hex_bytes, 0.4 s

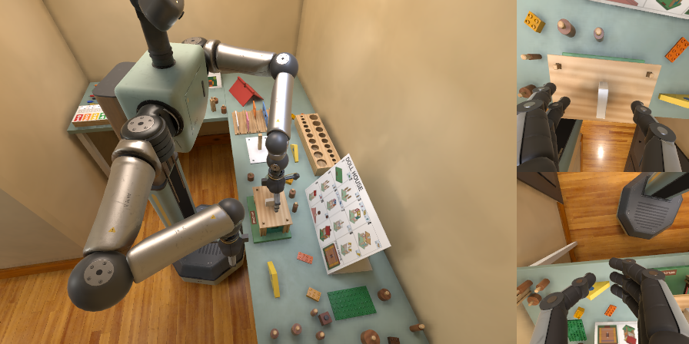R -73 845 317, 0 100 0, -14 0 99, 20, tips 0 -20 145, 23 18 146, 0 18 147, -23 18 146. L 82 859 563, 1 100 0, 17 0 -98, 94, tips 0 54 150, 23 -75 146, 0 -58 151, -23 -76 146. Base. Camera 1035, 2 78 63, 100 -2 0

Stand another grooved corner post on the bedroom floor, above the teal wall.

800800800800800800D638008008008008008008008008008008008008008008008008008000008008387EC80077B79B8007DF7F680077A7A3800800800
